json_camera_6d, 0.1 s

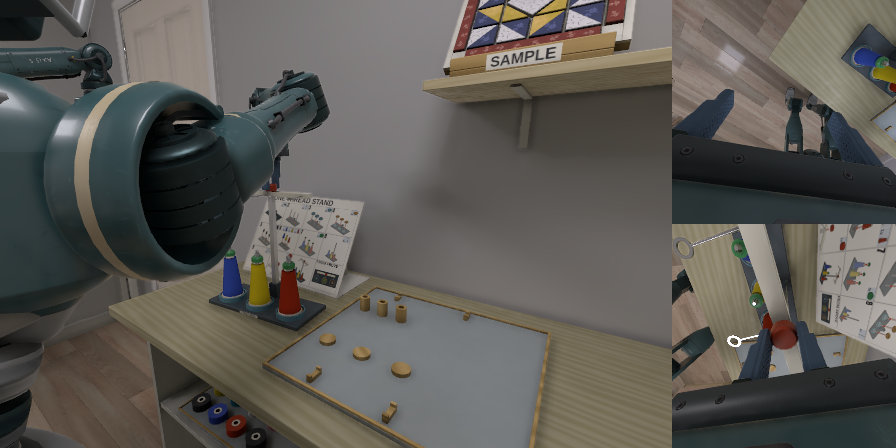R -173 -104 861, 0 97 22, 48 -20 86, 30. L -581 -194 828, 1 98 22, 98 3 -19, 110. Base. Camera 1217, -1 -98 -22
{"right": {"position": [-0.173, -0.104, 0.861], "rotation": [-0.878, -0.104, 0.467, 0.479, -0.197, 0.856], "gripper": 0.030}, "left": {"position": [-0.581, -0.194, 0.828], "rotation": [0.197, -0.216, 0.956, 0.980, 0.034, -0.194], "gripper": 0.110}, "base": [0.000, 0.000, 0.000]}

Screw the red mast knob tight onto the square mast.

{"right": {"position": [-0.173, -0.104, 0.861], "rotation": [-0.553, -0.176, 0.814, 0.833, -0.124, 0.539], "gripper": 0.000}, "left": {"position": [-0.581, -0.194, 0.828], "rotation": [0.197, -0.216, 0.956, 0.980, 0.034, -0.194], "gripper": 0.110}, "base": [0.000, 0.000, 0.000]}
